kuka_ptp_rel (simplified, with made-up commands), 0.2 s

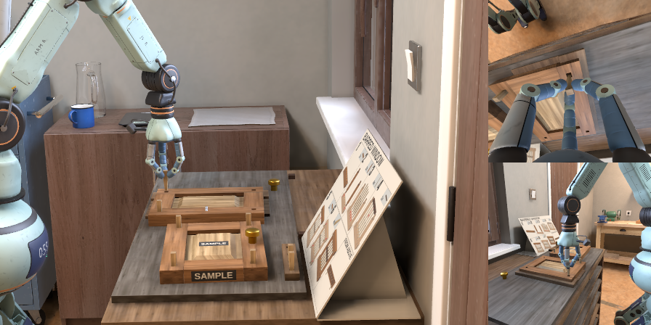R joints -40 24 114 -9 36 4, 323 287 100, 0 0 -100, 73 69 0, 9, tips 0 -14 146, 11 6 146, -10 6 146. Torso joints 265. Base. Camera 533 -1755 672, 0 97 -26, 100 0 -2

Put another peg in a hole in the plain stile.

PTP_REL {A1 0.16, A2 1.42, A3 0.13, A4 -0.33, A5 -1.42, A6 0.68}
GRIP(0.0)
